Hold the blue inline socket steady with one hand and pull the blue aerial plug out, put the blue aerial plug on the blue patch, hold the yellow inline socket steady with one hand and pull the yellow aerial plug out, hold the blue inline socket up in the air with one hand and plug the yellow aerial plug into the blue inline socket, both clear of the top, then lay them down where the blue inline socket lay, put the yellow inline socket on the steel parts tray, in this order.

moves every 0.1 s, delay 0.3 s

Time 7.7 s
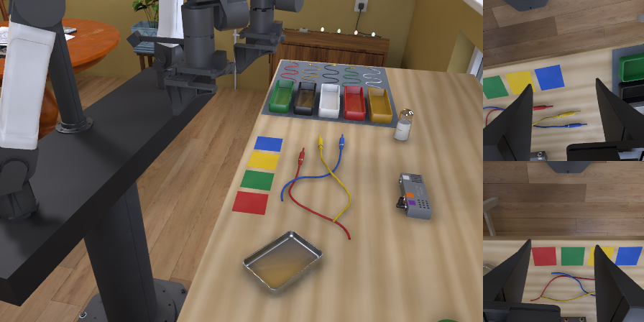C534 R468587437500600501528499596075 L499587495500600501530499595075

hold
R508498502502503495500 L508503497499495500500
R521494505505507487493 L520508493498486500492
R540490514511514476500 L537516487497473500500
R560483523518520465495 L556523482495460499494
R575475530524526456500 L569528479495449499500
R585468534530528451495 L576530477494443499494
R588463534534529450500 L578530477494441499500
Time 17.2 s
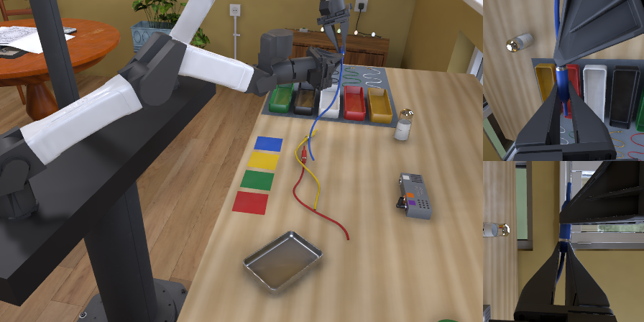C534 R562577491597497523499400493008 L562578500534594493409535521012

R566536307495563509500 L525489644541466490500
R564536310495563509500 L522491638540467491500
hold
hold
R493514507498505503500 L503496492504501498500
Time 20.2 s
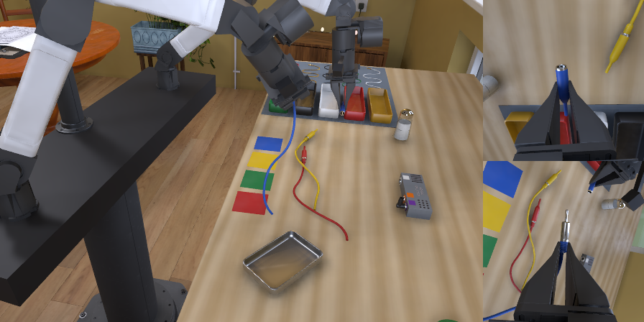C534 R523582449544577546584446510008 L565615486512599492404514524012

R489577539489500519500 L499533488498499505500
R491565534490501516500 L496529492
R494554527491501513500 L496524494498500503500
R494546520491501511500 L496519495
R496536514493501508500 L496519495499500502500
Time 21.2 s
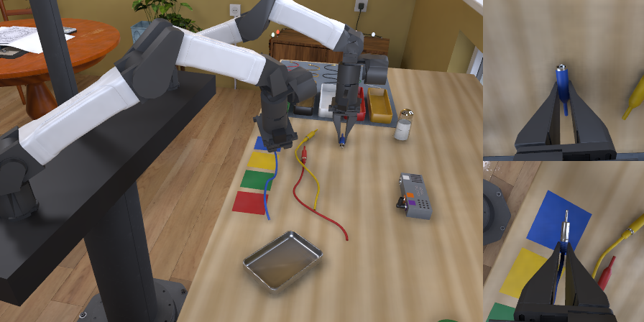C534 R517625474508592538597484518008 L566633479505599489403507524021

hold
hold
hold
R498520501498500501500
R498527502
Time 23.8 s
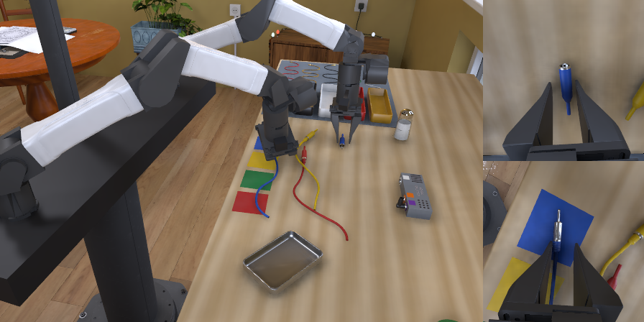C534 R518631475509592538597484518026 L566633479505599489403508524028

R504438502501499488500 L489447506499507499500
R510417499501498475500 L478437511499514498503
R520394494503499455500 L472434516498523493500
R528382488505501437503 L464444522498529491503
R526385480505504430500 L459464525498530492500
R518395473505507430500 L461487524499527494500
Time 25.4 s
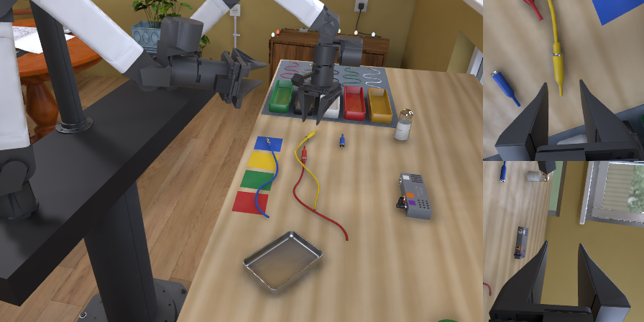C534 R510572449596518523518402501036 L545624490500599489418506557038

R493487493
hold
hold
hold
L498514497499501502500
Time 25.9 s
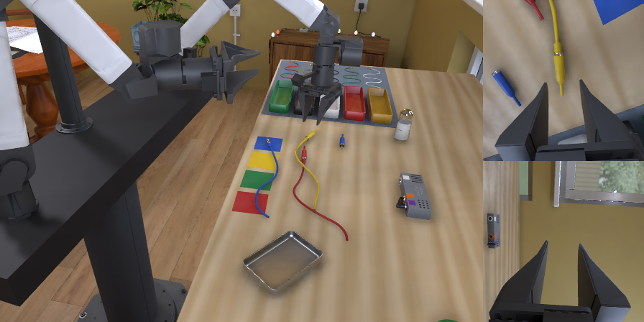C534 R508565444599501515501400497036 L545624490500599489418506557038

L501519494500502501500
L501524492500503501500
L501527490500504501497
L501525490
L501521491
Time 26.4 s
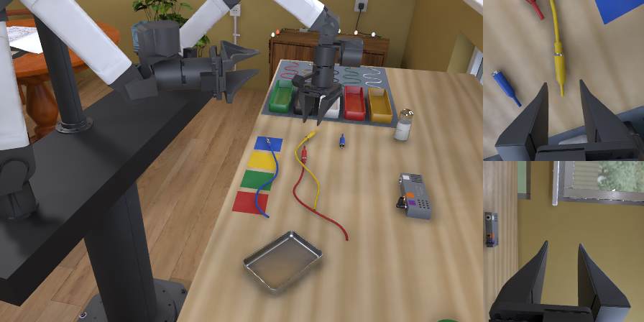C534 R508564443599500515500400497036 L546625490500599489418506557038

L502518493500503500500
L502517496500502500489
L500517497
L500518498500501501496
L500517498
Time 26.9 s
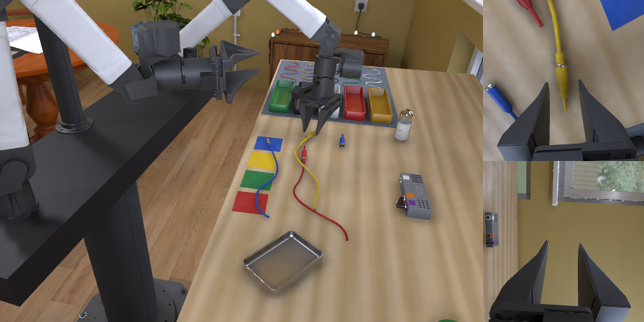C534 R508564443599500515500400497036 L545631487499599490419506559025

L499517498500500502500
L498516498500500502480
hold
hold
hold
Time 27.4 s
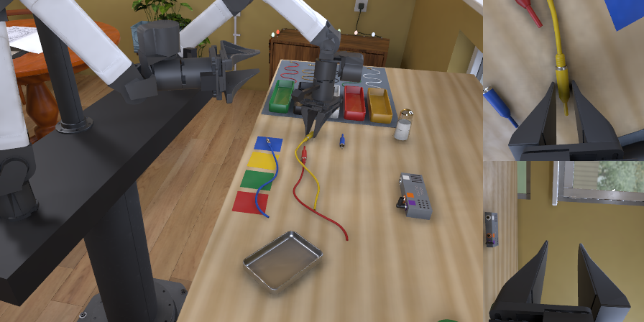C534 R508564443599500515500400497036 L545633487498599490419505559012

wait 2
R503495506 L500488497500500500500
R509498512 L500462497499499498500
R514503519500501500500 L497442499500496497500
R519509525500501502500 L497423499500492494500
R521510528 L504403499499489488500
R520511528 L506395498498486485500
R520512527 L497401496498483487500
R519513526 L487411492499482489500
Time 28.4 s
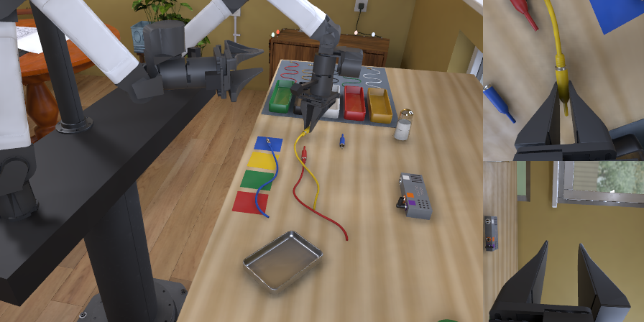C534 R511565447599500515500400497036 L544626488498599490418504557012

R518512524 L477420486499481490500
R516511521500501502500 L471428480499482490500
R514510519 L466438478499483490500
R513510517 L464450480499485492500
R511510515 L467462484499488494500
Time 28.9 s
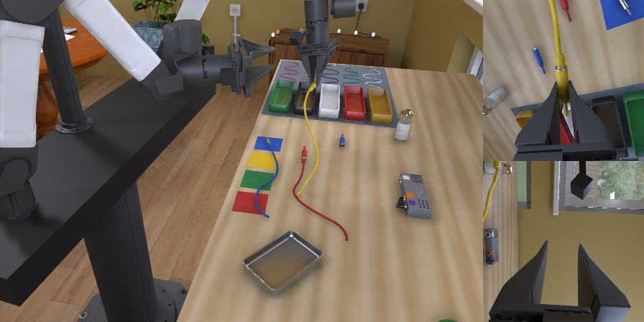C534 R517567457599500515500400497036 L544592485517598488412521543012

R510509513 L472471488499490496500
R508509510 L478479492499493497500
R506509508 L482485496500496498500
hold
L491494502501498499500
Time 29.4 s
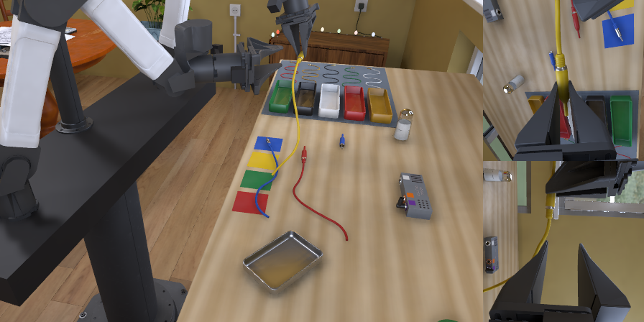C534 R521568463599499515500400496036 L532572476530594487411533532012

hold
hold
hold
hold
hold
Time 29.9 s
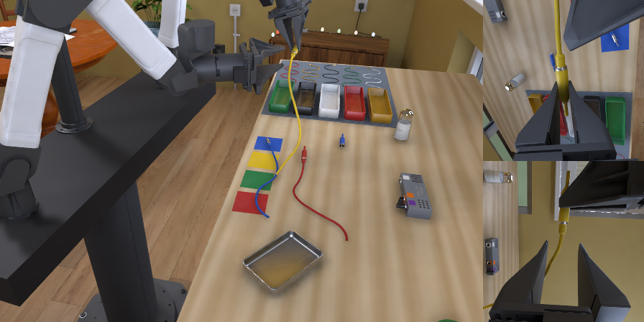C534 R522569464599500515500400496036 L529569474532594488411534529012

L495496502
hold
hold
R511508507500495502497
R518510510501490503493
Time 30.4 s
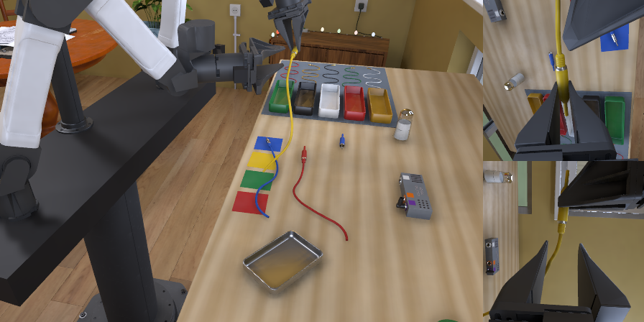C534 R522569464599500515500400496036 L529569474532594488411534529012

R525510511502488502500
R526511509502489503496
R524511506502493502500
R520509506
R516508506501497502500
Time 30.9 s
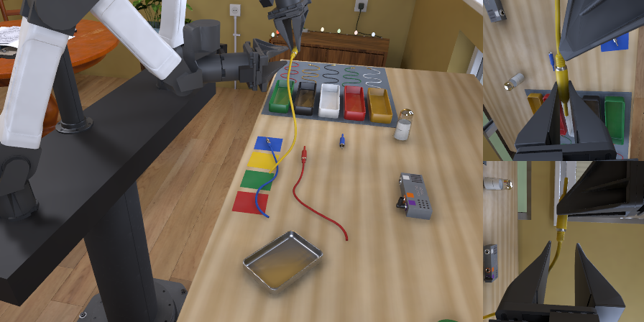C534 R526568465598499519500400495029 L529569474532594488411534529012

R513508504
hold
R507508502500500502497
R505508501
R505508501
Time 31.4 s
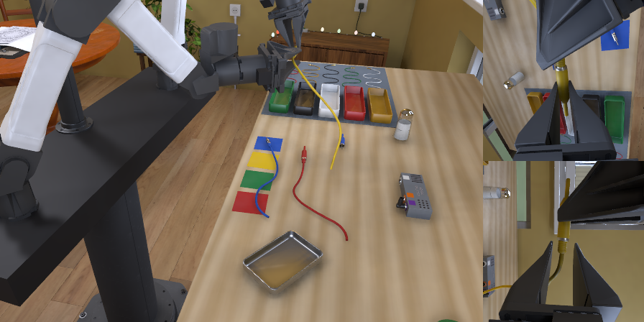C534 R532569466597499524500400493025 L529569474532594489410534528012

R505507501500500502500
hold
hold
hold
hold
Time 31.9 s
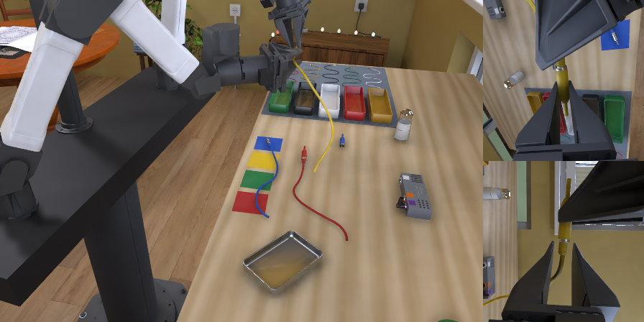C534 R533569467597499525501400493022 L529569475533594489410534528012

hold
R503505501500500501478 L496497500
R503503501 L497498500
R502503501 L498498500
R505503494500502501500 L499499505502499499500
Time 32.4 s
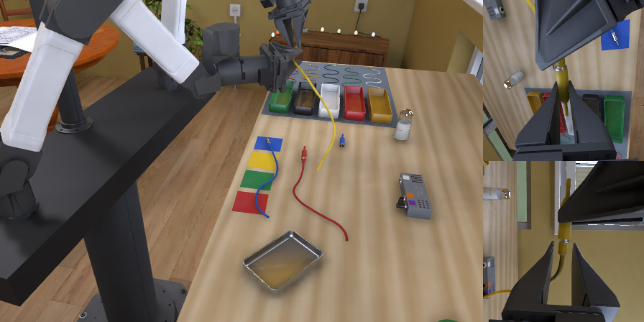C534 R533569467597499525501400493022 L529569475533594489410534528012

R518508462498515502500 L508501531511493497500
R531514425497529504500 L517504561523486495500
R538519394496541505500 L521503588533480493500
R541522368495550506500 L523502610541476492500
R541524360495553506500 L523501617543475492500
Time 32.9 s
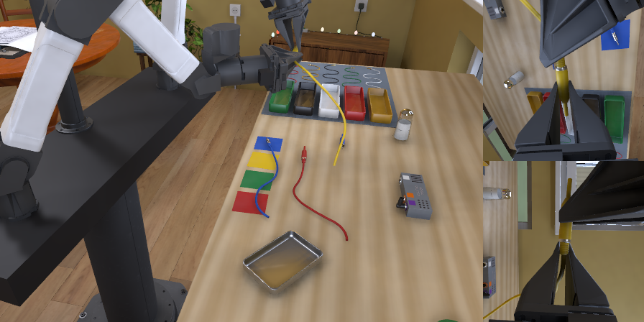C534 R533569466597499524501400493008 L530569475533594490410534528012

R540525357494554507500 L522501618544474492500
R538524360494553507500 L519501615
hold
hold
R496501489498509501500 L494496510508500500500
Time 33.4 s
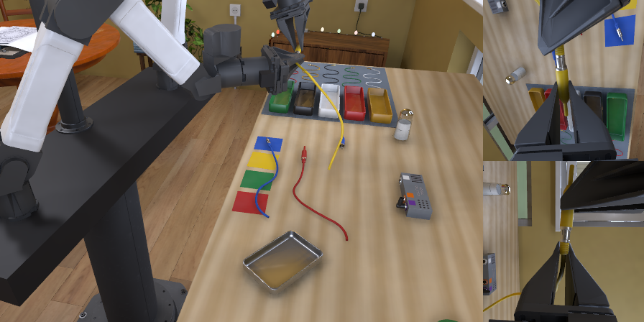C534 R535571461598500517501400493008 L533570480537593497410536525012

R490497526499494500500 L492497472492508501500
R488493545500486499500 L488497437478515503500
R488492549501483498500 L484496416470520505500
R489491545501483498500 L483493412467520505500
R492491532501487498500 L487492433474515504500
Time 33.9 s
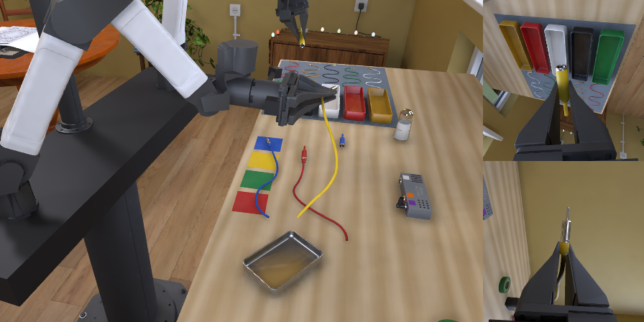C534 R545576429597505476504400496008 L537571504537588531407532519012

L493493457482510503500
R498491510 L498494476
hold
L503496492496502499500
hold
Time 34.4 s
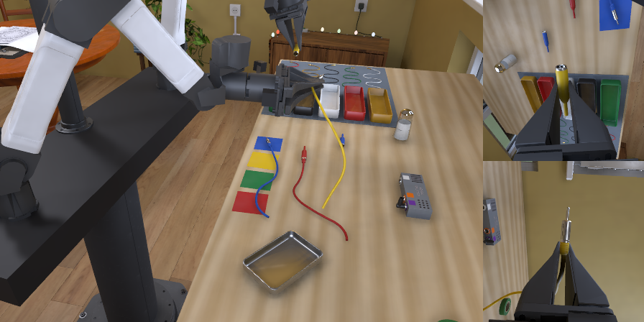C534 R541575442600505492505400496008 L531571481534594499409533527012

hold
hold
L504497495
hold
hold
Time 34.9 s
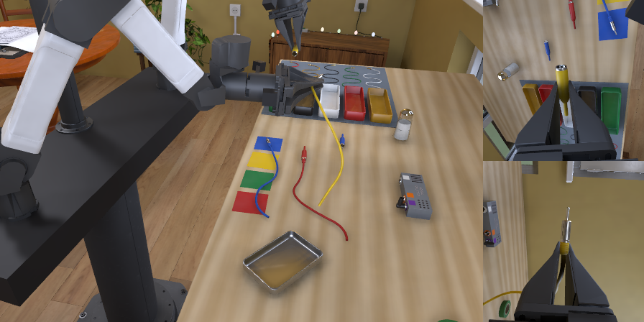C534 R541575443600505493505400496008 L530570479532594495409533527012

hold
hold
hold
hold
hold
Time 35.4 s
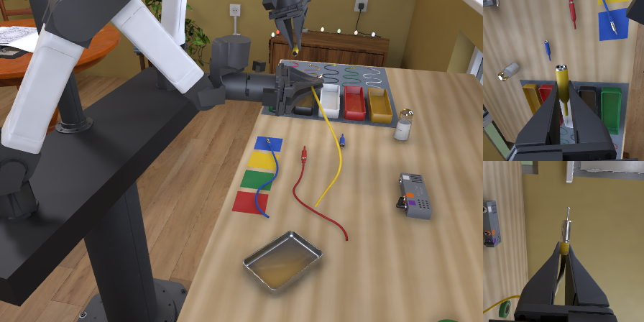C534 R541575443600505493505400496008 L530570479532594495409533527012

hold
hold
hold
hold
hold
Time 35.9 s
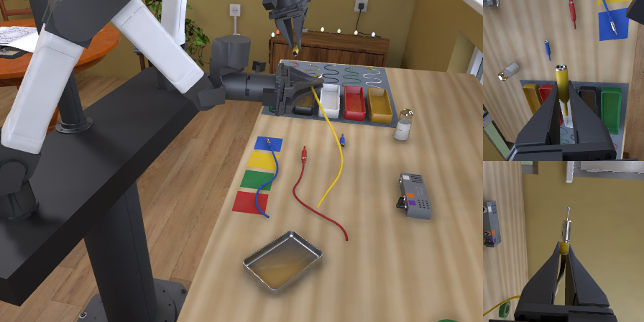C534 R541575443600505493505400496008 L530570479533594495409533527012

hold
hold
hold
hold
hold
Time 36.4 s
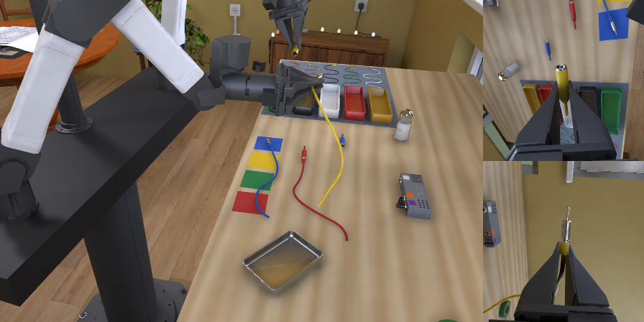C534 R541575443600505493505400496008 L530570479533594495409533527012

hold
R492489494500499500500 L503514492498501502500
R484486485499500501500 L502530487499502504500
R474478476 L504550483499502506500
R468469470499500501500 L504568479499502509500
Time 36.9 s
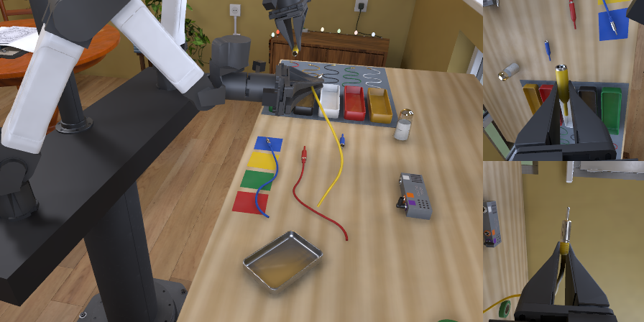C534 R541575443600505493505400496008 L530570479533594495409533527012

R471464469 L503577474498503510500
R474466472499500499500 L503578470496503510500
R480477479 L502577468495503509500
R484489487 L500576467494503510500
R489499493 L498574468495503510500
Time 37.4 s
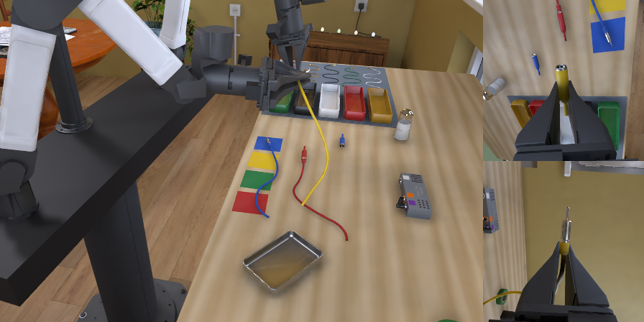C534 R533568435600506492505400496008 L530588475524597495408524529012

L497571471495503510500
L499561473495502508500
L502552475495502507500
L503543478496501505500
L502536481497501504500
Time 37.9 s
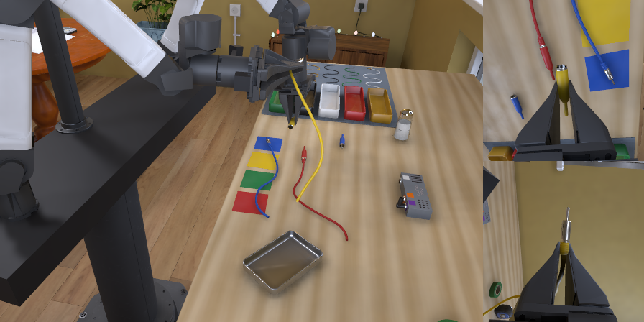C534 R528564431600505492505400497008 L529615465510599492406512533012

L500530486498500503500
L497526491498500503500
L496521494
L495518496
L494517497
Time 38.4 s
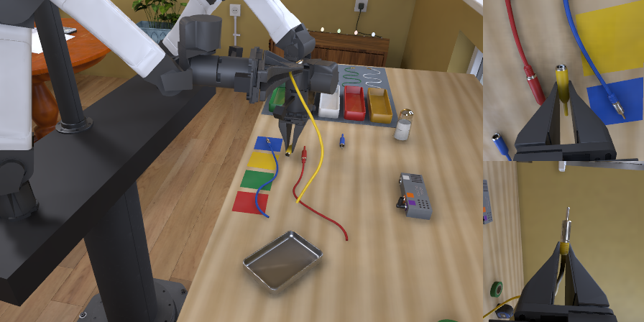C534 R528564431600506493506400497008 L528630461503600491406506534012

L493516498500500502516
L493515498
hold
L488515500501500505500
hold
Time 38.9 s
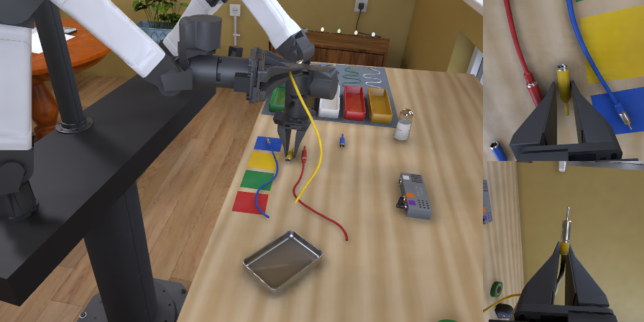C534 R528564431600506493506400497008 L530633460505599489406509534027

hold
hold
R507506505500494504500 L492490499500500503500
R518513514500488508500 L496469499499501502504
R530518522500481513500 L501463510501501505500
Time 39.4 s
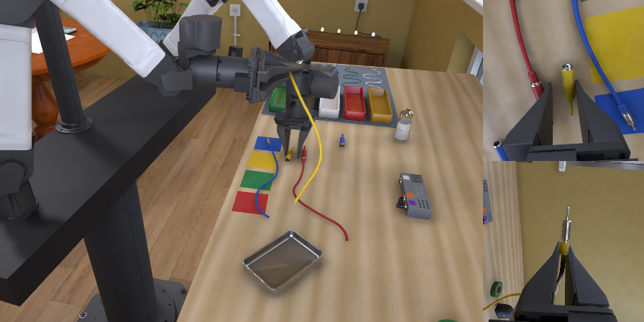C534 R528564431600506493506400497008 L530633460505599489406509534028

R540519529501476516500 L511461522503501508504
R542522529502475518500 L534463529501500506500
R539523526502476518500 L552471537500499504500
R534521520502480516500 L557486542501498505500
R529518515502485513500 L551503542502498509504
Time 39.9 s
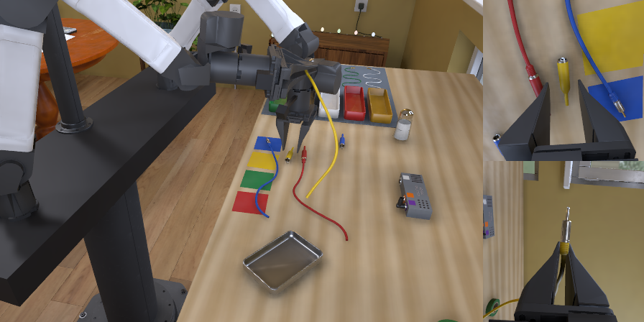C534 R537564435599512506512401498008 L531627462501600491406504534034

R522514510502490509500 L540511537502498511500
R517509506502494506500 L533513531501498510500
R511507504 L527517521500499506500
L521523511499500502500
L508529504499501503500
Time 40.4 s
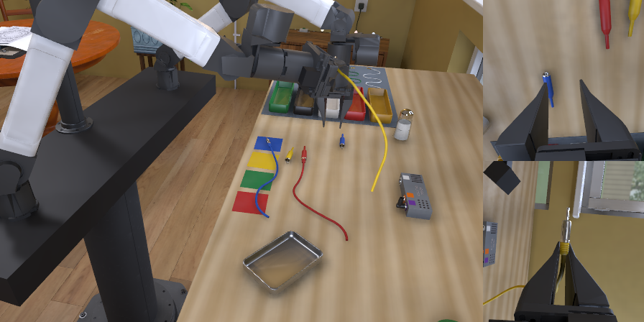C534 R550565440595521524522403499008 L558619475505599490404507528038

L496531501499501505500
L494526499
hold
hold
hold
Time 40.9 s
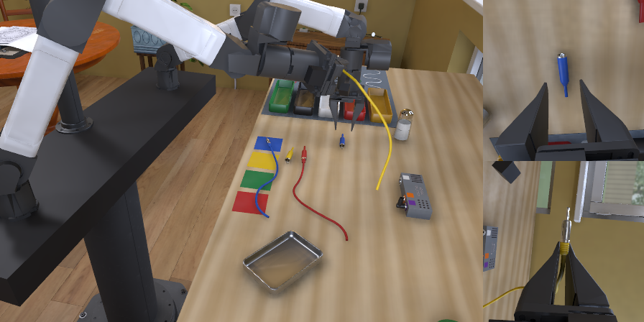C534 R552565441594523526524403499008 L565624480504599490404506526038

hold
L498516497500500502500
L500520495
L500525495501499502500
L501528495501499502497
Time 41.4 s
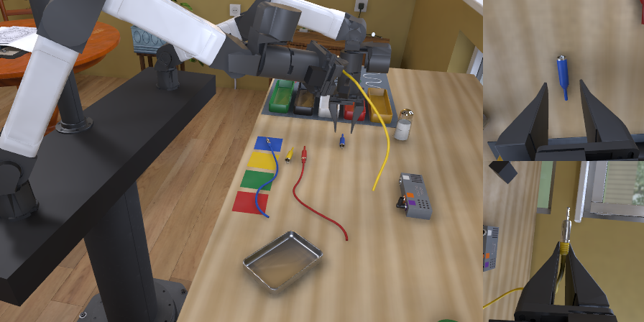C534 R552566441594523526524403499008 L566625480504599490404506526038

L500526495
L500522494500499501496
L501520495
L500520496500499501493
L498523497
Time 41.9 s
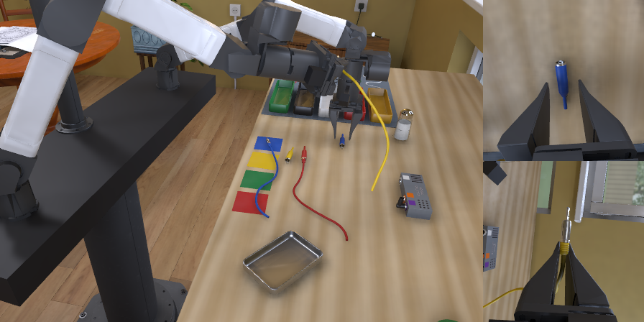C534 R552566441594523526524403499008 L565630479502600491403504525031

L496525497501500503497
L495526498
L495525498501500503500
hold
L495523498501500503479
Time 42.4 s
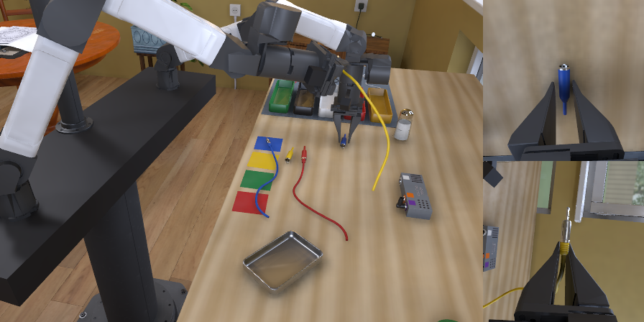C534 R552566441594523526524403499008 L567633478503599490403506525021

hold
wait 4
R503517499501500501500 L498491497500500500500
R503527499502500499500 L500464497499499497500
R504542499502500498500 L501448500498498493500
R505558499502499497500 L502436504497497489500
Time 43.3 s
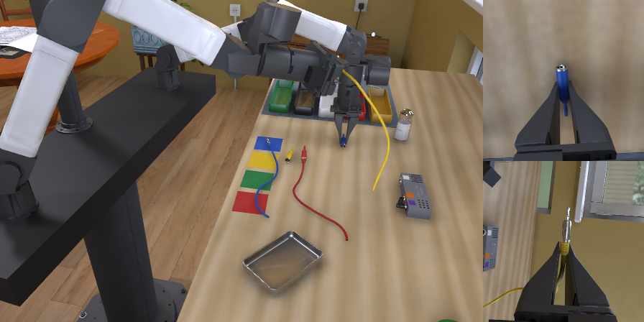C534 R552566441594523526524403499008 L566633478503599490403505525012

R505573499502499498500 L500429508496496486500
R505577500 L500433510496496484500
R507570503502500496500 L497446510496496487500
R510558508502501494500 L494461512497496491500
R512549517502502495500 L494474511498496494500
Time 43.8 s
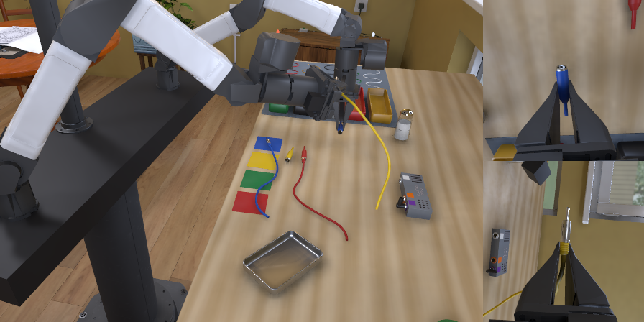C534 R553581442594522527523403498008 L563620480507599489403509523012

R514543525501502497500 L495482508
R515533534500502499500 L497486504
R514523541500501501500
R512515540
R511514535
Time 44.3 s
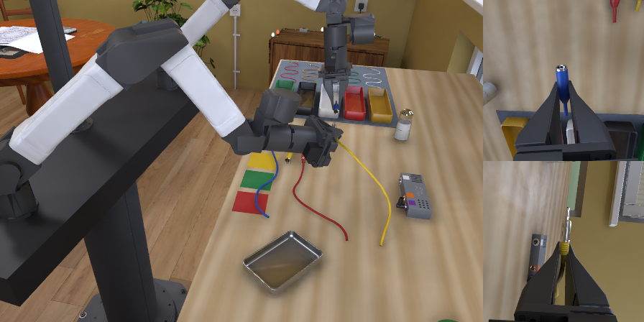C534 R555607445593525526526403499008 L559609484514598487403516520012

R509515527
R507518520499502504500 L503487501
R505519514499502504500
R504517510
hold
